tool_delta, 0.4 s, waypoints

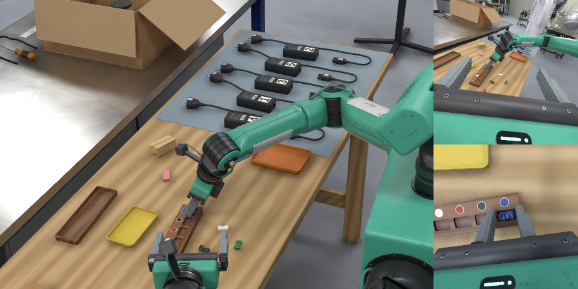R -112 1173 1446, -40 91 12, 29 0 96, 34. L -84 904 1022, 7 8 99, 100 -5 -6, 110. Camera 1207, -2 56 83, 100 4 0

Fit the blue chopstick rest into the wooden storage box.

R508500476500500500499 L500500500500500500500
